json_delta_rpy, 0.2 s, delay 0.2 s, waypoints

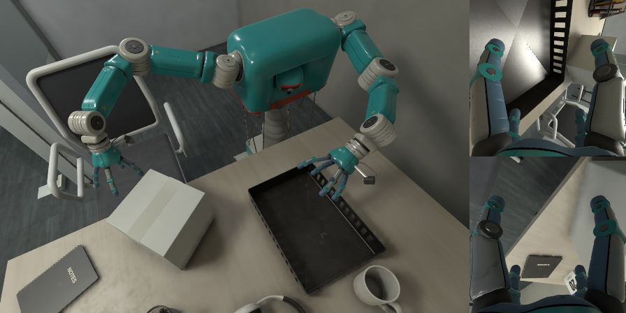R 252 -768 139, 26 -10 -96, 96 -12 27, 126, tips 0 -73 123, 72 0 123, 0 72 123, -72 0 123. L 566 -201 133, 1 -80 -60, 71 -42 57, 126, tips 0 73 123, 73 0 123, 0 -73 123, -73 0 123. Camera 821 -519 753, -59 17 -79, 41 90 -11

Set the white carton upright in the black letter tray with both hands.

{"right": {"position": {"x": 43.5, "y": -21.7, "z": -32.2}, "rotation": {"roll": -0.3, "pitch": 0.2, "yaw": -1.0}}, "left": {"position": {"x": 0.0, "y": -1.9, "z": -39.0}, "rotation": {"roll": 0.6, "pitch": -0.1, "yaw": -0.4}}}
